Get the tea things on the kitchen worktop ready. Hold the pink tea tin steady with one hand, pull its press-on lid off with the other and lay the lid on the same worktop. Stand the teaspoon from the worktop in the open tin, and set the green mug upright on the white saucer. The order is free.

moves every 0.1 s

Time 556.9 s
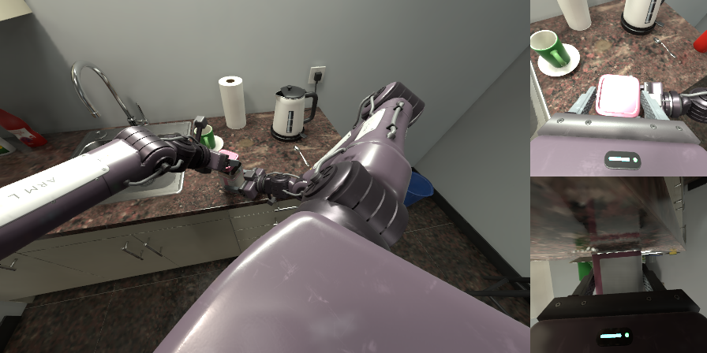C550 R468632361416535541456500410074e571550341 L467603358529571564591500460081e419535244

R526486527499511498500 L487491499
R534488536498514498500 L477498500
R540491543498517498500e511480489 L469510501e496505498
R543494547500519498500 L466522501
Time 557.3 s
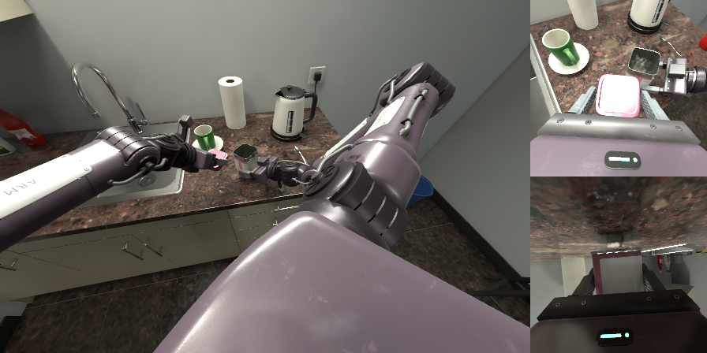C550 R484628378429539558437499423074e575540338 L456605359529571564591500460081e417535243

R544496549501519499500 L468536501
R545499548501519500500 L472547501
R544501546502518501500 L478552501
R542503543504517502500 L483550500
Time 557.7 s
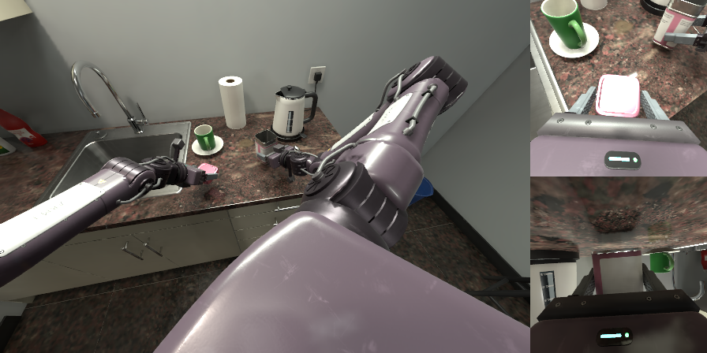C550 R503629399447538576418500443074e577537336 L445625360529571564591499459081e416547243

R534506534504514502500 L489543498
R526508525503511502500 L494534498
R516508514502507502500 L498523498
R508508506502503501500 L499514498
